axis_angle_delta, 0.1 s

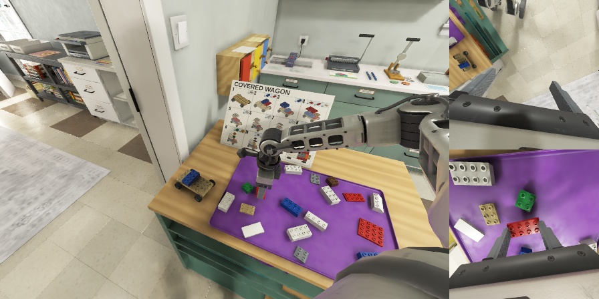R 398 -300 49, 0 0 -100, 78 -62 0, 56. L 359 291 422, 0 0 -100, 0 100 0, 110. Base. Head -24 42. Camera 116 -34 561, 68 -30 -67, -41 -91 0

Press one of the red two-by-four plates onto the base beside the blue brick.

right position: 2.7 3.7 2.3; rotation: 0.00 0.00 -1.00 3.0; gripper: 4.6
left position: 0.0 0.0 0.0
base: 0.0 0.0 0.0
